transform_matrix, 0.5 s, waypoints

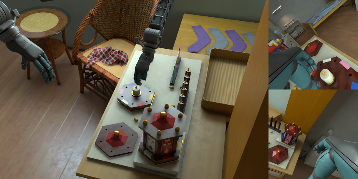R 501 -345 487, 1 -1 -100, 87 50 0, 96, tips 15 -12 123, 21 106 124, 4 106 125, -13 107 122. L 408 150 132, 5 -5 -100, -53 84 -7, 31, tips 15 -23 125, 24 -69 126, 6 -70 126, -10 -40 66. Base. Camera 1364 -538 1165, -60 41 -68, 57 82 -1
right matrix: -0.496 0.868 0.006 0.501 0.868 0.496 -0.005 -0.345 -0.007 0.002 -1.000 0.487; gripper: 0.096; thumb: 0.015 -0.012 0.123; index: 0.021 0.106 0.124; middle: 0.004 0.106 0.125; ring: -0.013 0.107 0.122
left matrix: -0.846 -0.530 0.053 0.408 -0.533 0.845 -0.050 0.150 -0.018 -0.071 -0.997 0.132; gripper: 0.031; thumb: 0.015 -0.023 0.125; index: 0.024 -0.069 0.126; middle: 0.006 -0.070 0.126; ring: -0.010 -0.040 0.066
base: 0.000 0.000 0.000

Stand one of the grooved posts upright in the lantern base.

left matrix: -0.787 -0.614 0.060 0.452 -0.616 0.786 -0.045 0.256 -0.020 -0.072 -0.997 0.191; gripper: 0.012; thumb: 0.015 -0.032 0.123; index: 0.023 -0.060 0.125; middle: 0.006 -0.061 0.124
